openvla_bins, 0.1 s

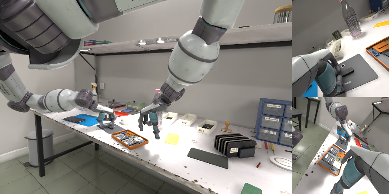R 13 174 729, -4 99 16, -68 -15 72, 65, tips 22 -3 155, 22 111 154, 8 54 93. L -249 195 962, 8 96 25, -66 24 -71, 4, tips 22 -39 134, 27 -71 137, 9 -56 79. Base. Camera 362, 4 -99 -16

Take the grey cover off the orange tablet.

128 128 128 128 128 128 121 128 129 128 128 125 125 128 128 128 128 127 128 128 128 128 15 128 129 128 128 127 128 128 128 128 128 128 128
